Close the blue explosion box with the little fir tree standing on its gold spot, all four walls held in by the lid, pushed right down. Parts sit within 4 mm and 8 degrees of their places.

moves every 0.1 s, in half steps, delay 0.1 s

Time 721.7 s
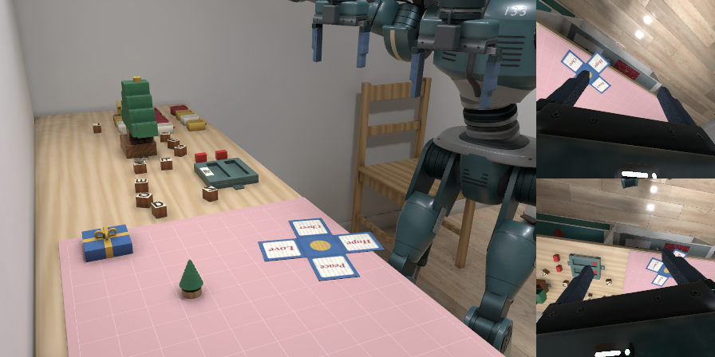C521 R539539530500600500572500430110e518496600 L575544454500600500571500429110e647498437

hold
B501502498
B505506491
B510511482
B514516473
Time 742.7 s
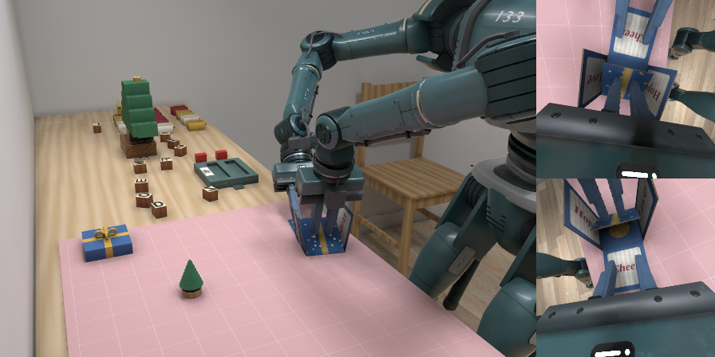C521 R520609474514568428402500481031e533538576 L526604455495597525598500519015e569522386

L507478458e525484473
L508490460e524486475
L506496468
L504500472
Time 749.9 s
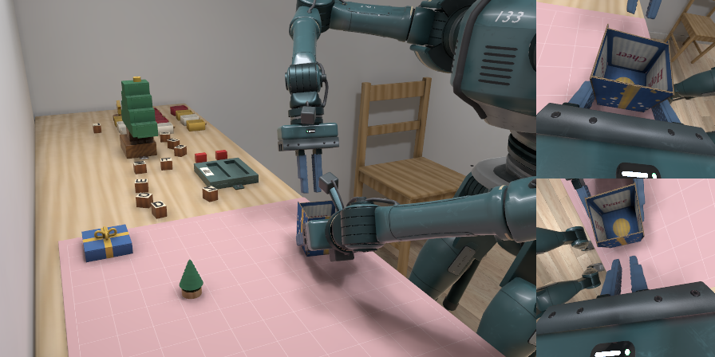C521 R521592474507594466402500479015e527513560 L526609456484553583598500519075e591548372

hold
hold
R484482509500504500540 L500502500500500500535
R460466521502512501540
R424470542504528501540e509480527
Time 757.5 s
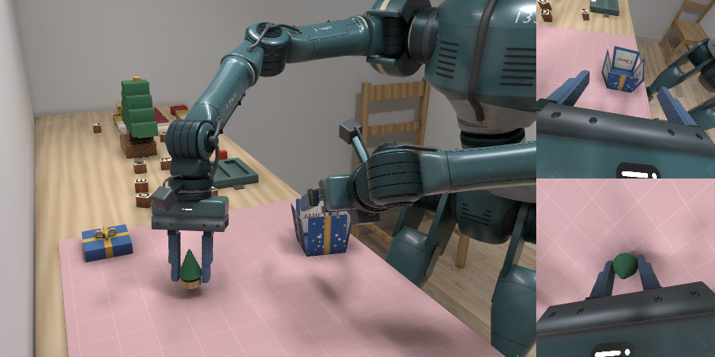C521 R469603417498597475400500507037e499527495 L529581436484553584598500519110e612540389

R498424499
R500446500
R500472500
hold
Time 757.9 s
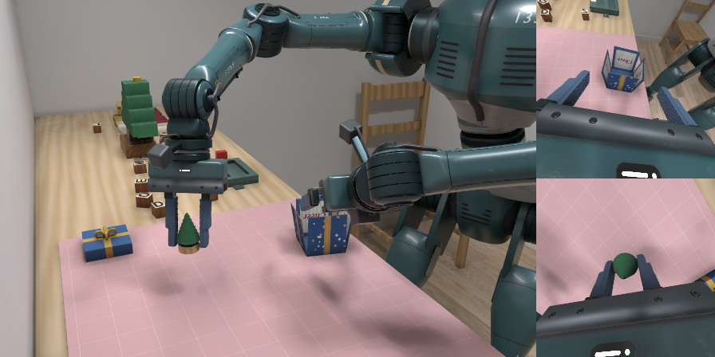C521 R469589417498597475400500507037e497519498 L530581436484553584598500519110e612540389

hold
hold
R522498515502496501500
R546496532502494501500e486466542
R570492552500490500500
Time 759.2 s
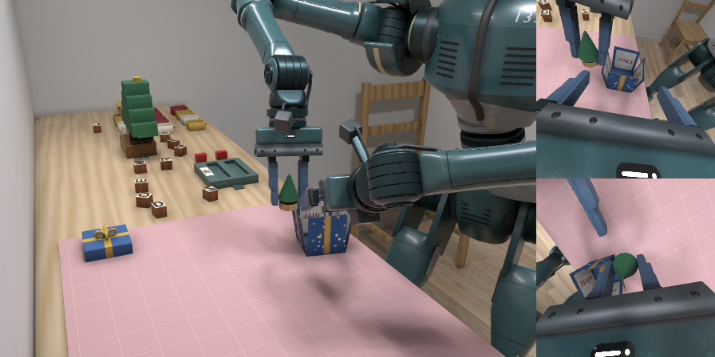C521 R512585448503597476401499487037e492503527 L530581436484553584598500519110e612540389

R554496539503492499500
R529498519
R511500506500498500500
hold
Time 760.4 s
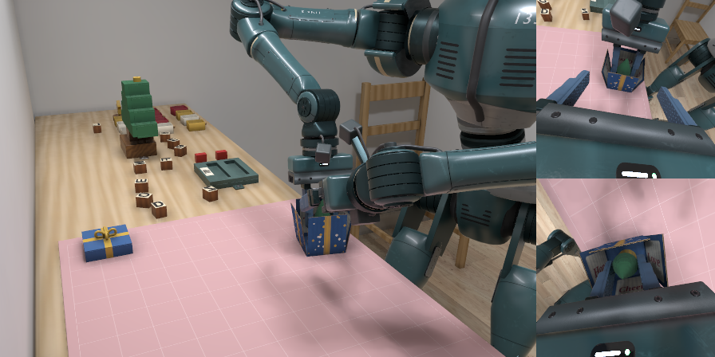C521 R525604456505597477402500479037e490516527 L529581436484553584598500519110e612540389

R500522500
R500510500
hold
hold
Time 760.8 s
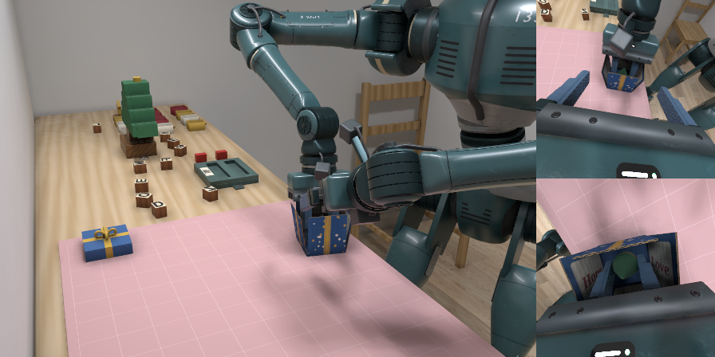C521 R525610456505597476402500479037e490520525 L529581436484553584598500519110e612540389

R500500500
R500500500500500500510
hold
hold
hold
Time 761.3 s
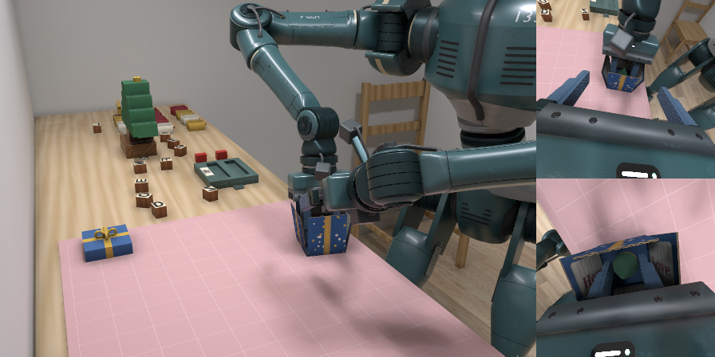C521 R525610456505597476402500479046e490520525 L530581436484553584598500519110e612540389

hold
hold
R500472500
R498440499
R496408499
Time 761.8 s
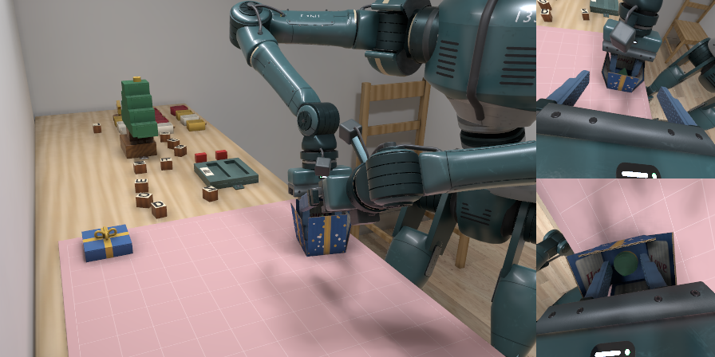C521 R525606456505597476402500479047e490519526 L529581436484553584598500519110e612540389

R489392500500504500540
R449412498500520500540e507458545
R405450497498538499540
R378482495496550499540
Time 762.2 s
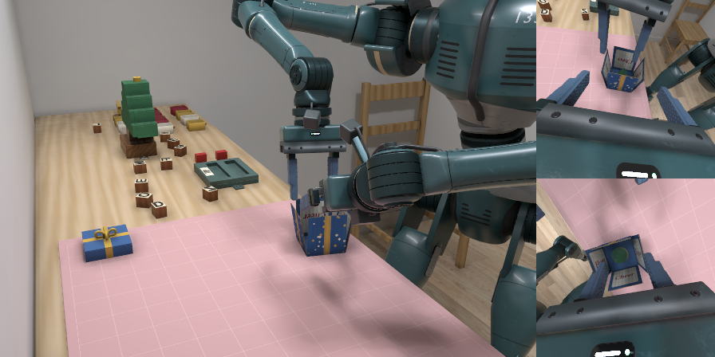C521 R517586456502597475401499489063e491509534 L530581436484553584598500519110e612540389

R367498495496552500536
R367504497497552501500
R367506497497554503500e499502502
R367506497497554503500e498502489
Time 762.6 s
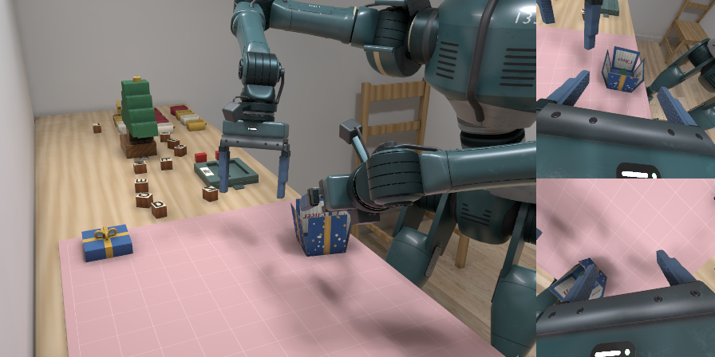C521 R489586455493596474404500528099e491511540 L530581436484553584598500519110e612540389

R368506498497554503500e497504480
R367506497497554503500e497504469
R367506497496552505500
R368506498496552505500
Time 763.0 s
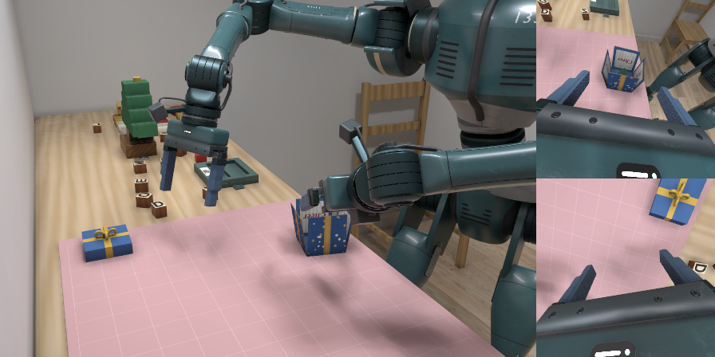C521 R460587454481595477423500564104e491512536 L529581436484553584598500519110e612540389

R370508498498554506500
R381520498498550506500
R393532496499546504500
R430548497499530504500
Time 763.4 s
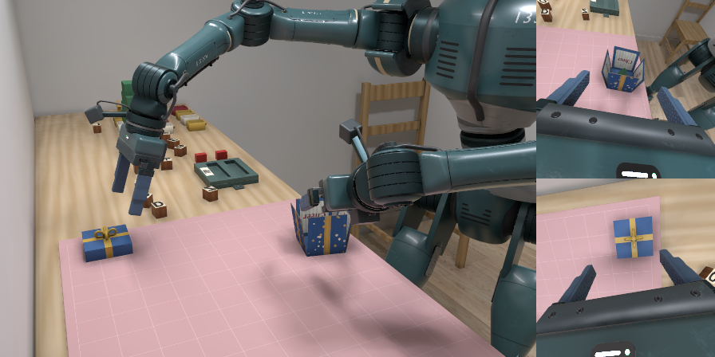C521 R433590454471594484453500588104e490516523 L530581436484553584598500519110e612540389

R471558498
R494542500
R501518498
hold
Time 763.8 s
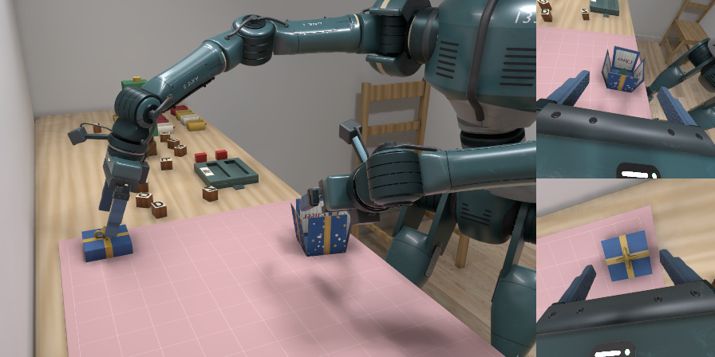C521 R426599454468594486461500592104e492525513 L529581436484553584598500519110e612540389

hold
R496520500
R493540502500498500500
R492550499
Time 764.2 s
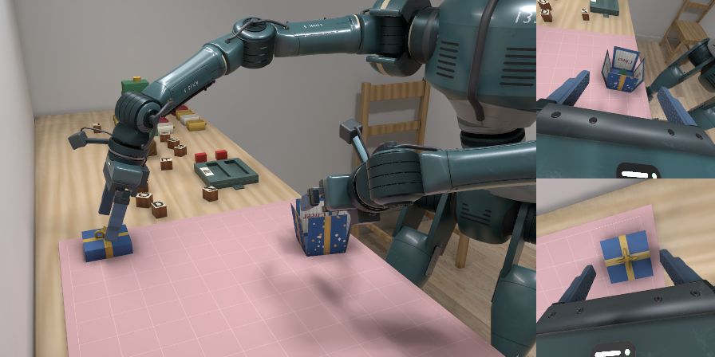C521 R426602454468594487461500592104e492526513 L530581436484553584598500519110e612540389

R492550499
R496538499
R496520499
R498508499
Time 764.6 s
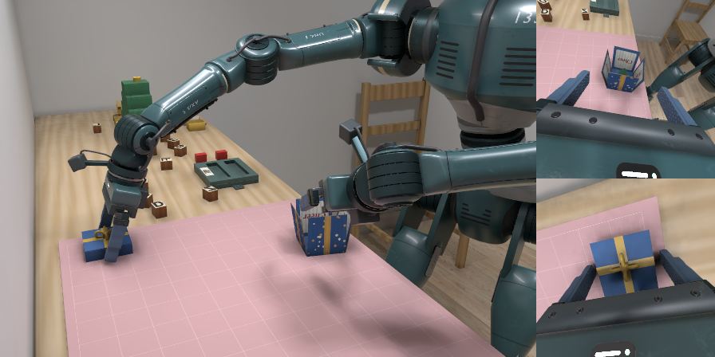C521 R424610453468594486460500592104e494534508 L530581436484553584598500519110e612540389

R498508499500500500474
hold
hold
hold
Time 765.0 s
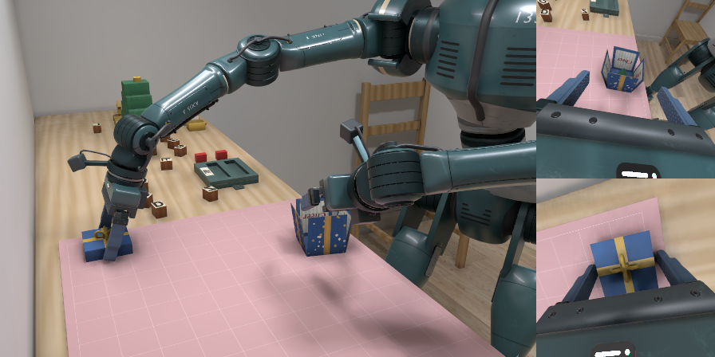C521 R424610453468594486460500592091e494534507 L530581436484553584598500519110e612540389

hold
hold
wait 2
R499486502
R499462502
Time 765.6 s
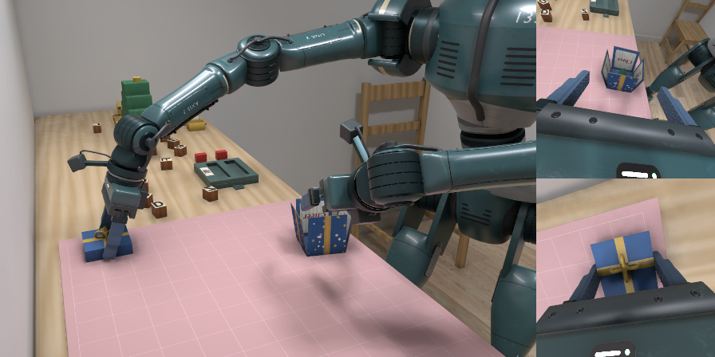C521 R424610453468594486460500592080e494534507 L530581436484553584598500519110e612540389

R498428499
R500412500
R498422499
R500446500
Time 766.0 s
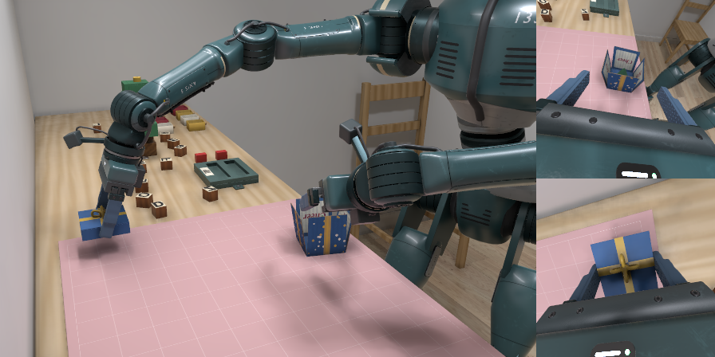C521 R424597453468594486460500592080e492526512 L530581436484553584598500519110e612540389

R500472500
hold
hold
hold
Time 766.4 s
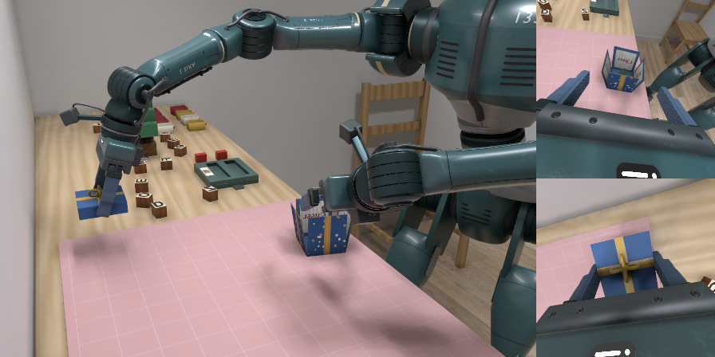C521 R424590453468594486460500592080e492522513 L530581436484553584598500519110e612540389

R525498501500490500500 L500526506
R554496503499478502500e491470559 L498554510
R583494507499466504500e492460578 L498578516500498500500
R602494508499458504500 L497592518
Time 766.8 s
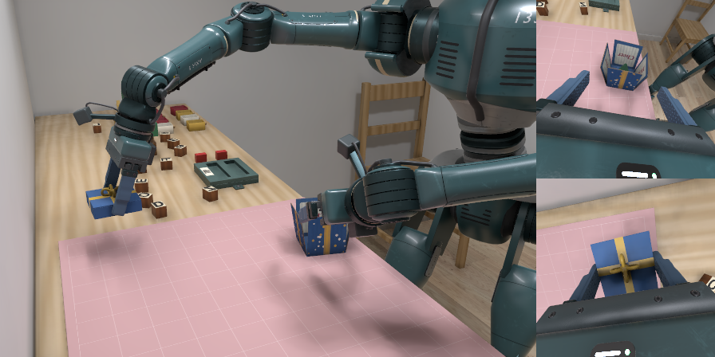C521 R432589454469593483450500587080e491519519 L529589438484552584598500519110e612543391

R617494507497454503500 L495588530
R623494508497450503500 L492570544
R627492509497448501500 L488548555498498499500
R629492508497448501500 L488528560
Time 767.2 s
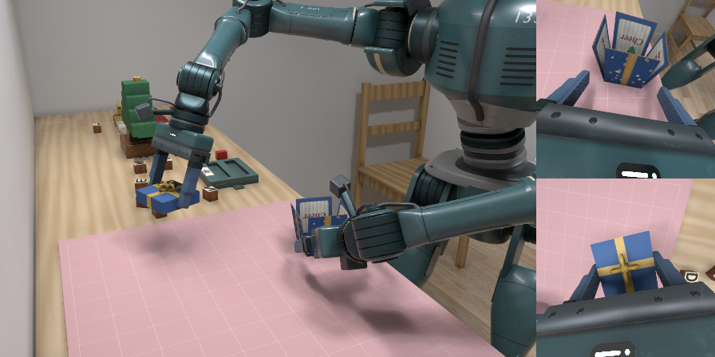C521 R458588456475592470423499564080e491513538 L528606446484552584598500519110e609553397

R629492508496448500500 L489514552
R631494509496448500500 L493510540500500500464
R631494510496448500500e510500536 L495506524
R632492511496446500500e508500529
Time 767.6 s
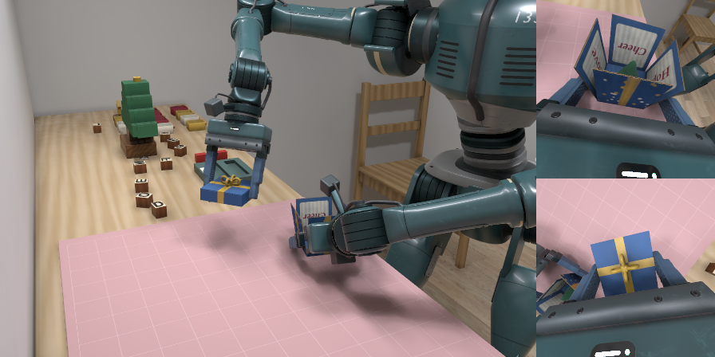C521 R486587458487591460405499530080e493514550 L526609456483553583598500520101e606556401

R632492511496448499500e506502519
R632494511496448499500e502502505
R610496509496456499500 L500500500
R585498506496466499500
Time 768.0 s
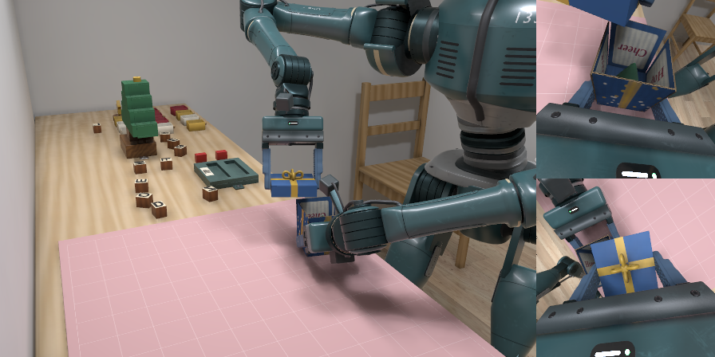C521 R515585461503589455400499492080e494514554 L526609456483553583598500520075e605556402

R550508504498480499500
R519524501
R502524501
hold
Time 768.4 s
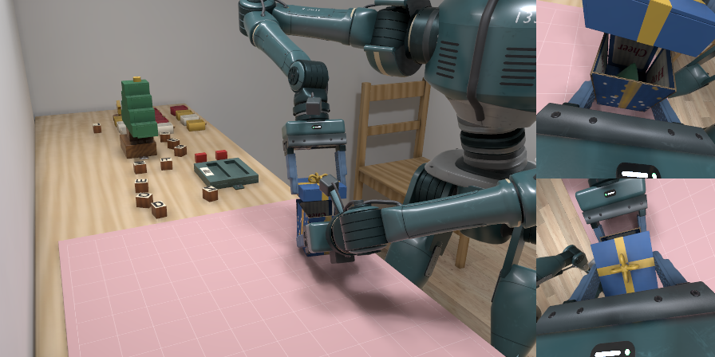C521 R524588462509589455402499480080e493515553 L526609456483553583598500520075e605556402

hold
R503504497
R504506495498498499500
R501510496
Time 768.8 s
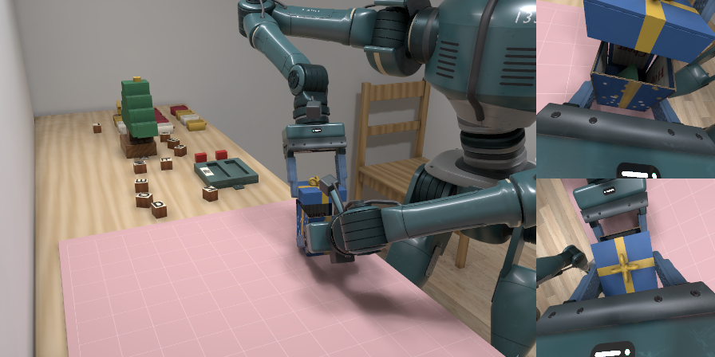C521 R524589461509588454402500479080e493516552 L526609456483553583598500520075e605556402

R501512498
R501512498
R501512496
R503508493
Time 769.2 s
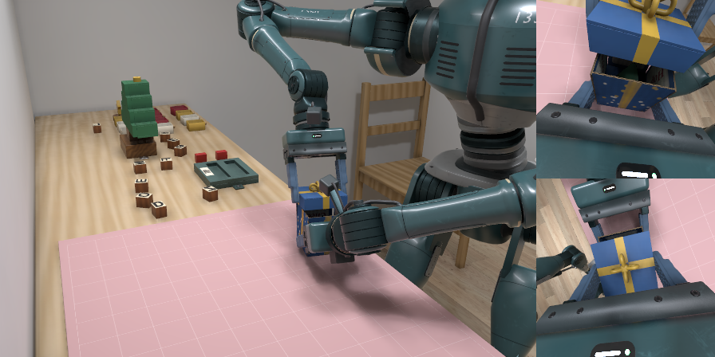C521 R524591461510588454402500479080e493517551 L526609456483553583598500520075e605556402

R502502488
R503500486
R504500484
R504498484
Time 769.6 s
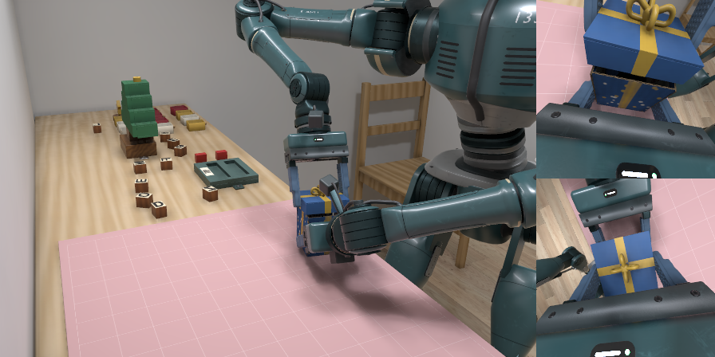C521 R525592458510588454402500479080e492517548 L526609456483553583598500520075e605556402

R503500486502500501500
R501504492508500501500
R500506496514500503500
R499506497516500504500
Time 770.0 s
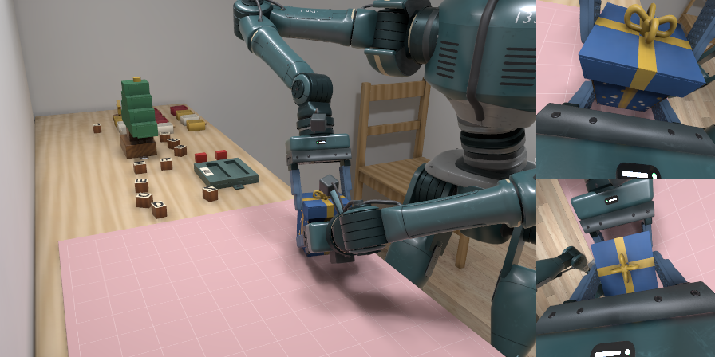C521 R525592456509590458402500479080e491516542 L526609456483553583598500520075e605556402

R501506498516500502500
R500504500510500502500
R502500501504500501500
hold
